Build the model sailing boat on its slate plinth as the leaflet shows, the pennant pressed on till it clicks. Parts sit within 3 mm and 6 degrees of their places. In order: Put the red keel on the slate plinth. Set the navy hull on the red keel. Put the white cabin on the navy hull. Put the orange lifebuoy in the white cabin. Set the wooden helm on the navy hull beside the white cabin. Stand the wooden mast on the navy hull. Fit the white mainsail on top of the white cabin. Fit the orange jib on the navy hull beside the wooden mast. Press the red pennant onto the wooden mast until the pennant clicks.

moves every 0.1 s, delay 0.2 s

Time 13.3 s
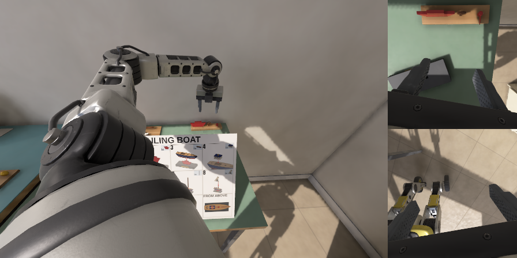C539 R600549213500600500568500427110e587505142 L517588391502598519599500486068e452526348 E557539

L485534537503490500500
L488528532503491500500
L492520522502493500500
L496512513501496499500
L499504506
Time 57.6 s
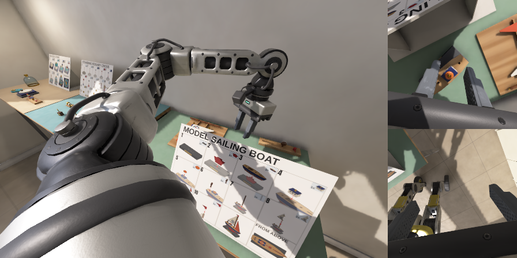C539 R600550213500600500568500427110e588505142 L540572334491599497465500594038e474522351 E557539

L481464488500507496500
L486475491500505497500
L492485495500504499500
L496493498500502500500
hold
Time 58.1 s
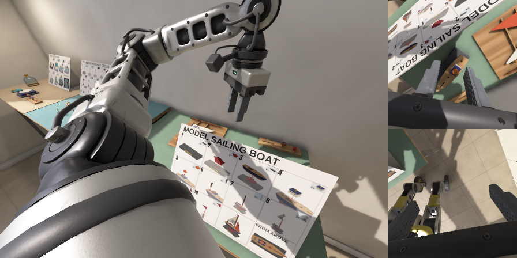C539 R600550213500600500568500427110e588505142 L528551327500600500479500598038e463518349 E557539

hold
hold
B500500504
B500500512
L500500500 B500500520
B500500529
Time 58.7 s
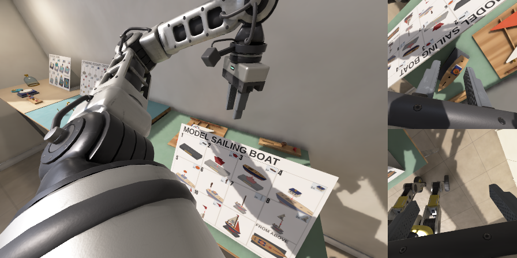C539 R600550213500600500568500427110e588505142 L527550326500600500481500598038e463518349 E557539

R500500501 B500500537
L499500500 B500500544
B500500550
B500500557
B500500563
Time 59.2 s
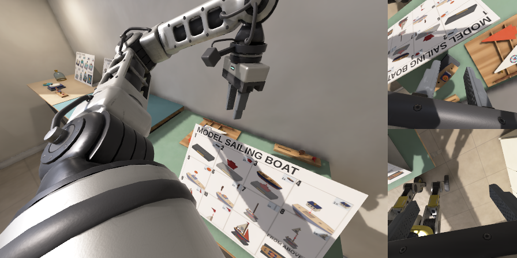C539 R600550213500600500568500427110e588505143 L527550326500600500481500598038e463518349 E557539

B500500568
R500500501 B500500572
B500500576
B500500579
L499500501 B500500580
